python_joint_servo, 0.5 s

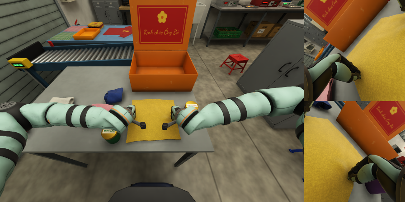R joints 95 57 -93 131 64 -95 135, 477 -108 16, 5 0 -100, 100 0 5, 0, tips 13 33 105, 18 42 105, 3 43 105. L joints 79 52 -74 129 68 -109 130, 479 95 18, 5 0 -100, -100 0 -5, 0, tips 13 -33 105, 18 -43 106, 3 -42 106. Torso joints 149. Base. Head 0 36. Camera 213 0 473, 64 0 -77, 0 -100 0
right.servo_j([1.650, 0.993, -1.630, 2.281, 1.124, -1.653, 2.361])
right.gripper.move(0.000)
right.move_thumb(0.013, 0.033, 0.105)
right.move_index(0.018, 0.042, 0.105)
right.move_middle(0.003, 0.043, 0.105)
left.servo_j([1.371, 0.914, -1.297, 2.251, 1.188, -1.900, 2.265])
left.gripper.move(0.000)
left.move_thumb(0.013, -0.033, 0.105)
left.move_index(0.018, -0.043, 0.106)
left.move_middle(0.003, -0.042, 0.106)
torso.move(0.149)
base.move(0.000, 0.000, 0.000)
head.move(0.001, 0.621)

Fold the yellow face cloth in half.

right.servo_j([1.643, 0.990, -1.632, 2.276, 1.114, -1.649, 2.360])
right.move_thumb(0.015, 0.062, 0.094)
right.move_index(0.016, 0.025, 0.097)
right.move_middle(0.004, 0.030, 0.101)
left.servo_j([1.366, 0.913, -1.299, 2.247, 1.179, -1.895, 2.262])
left.move_thumb(0.018, -0.071, 0.080)
left.move_index(0.014, -0.015, 0.088)
left.move_middle(0.005, -0.026, 0.097)
